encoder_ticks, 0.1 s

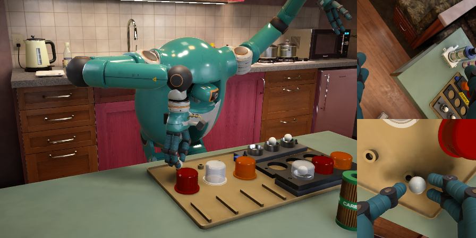R joints 87 85 -55 111 93 -89 107, 480 -312 48, 0 0 -100, 50 -86 0, 27, tips 0 -22 145, 12 22 146, -12 21 146. L joints 92 130 -23 102 -72 94 -26, 397 495 431, 60 19 -78, 65 -68 34, 126, tips 0 75 145, 12 -74 147, -12 -74 147. Torso joints 377. Base. Camera 1233 -755 418, -83 49 -27, 50 86 1
3033,3016,1419,3311,3102,1035,3271,27,0,-22,145,12,22,146,-12,21,146,3089,3527,1790,3205,1226,3113,1753,126,0,75,145,12,-74,147,-12,-74,147,377,0,0,2048

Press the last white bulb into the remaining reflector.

3028,3015,1417,3312,3098,1040,3271,19,0,-18,145,12,19,146,-12,16,146,3089,3527,1790,3206,1226,3113,1753,126,0,75,145,12,-74,147,-12,-74,147,377,0,0,2048
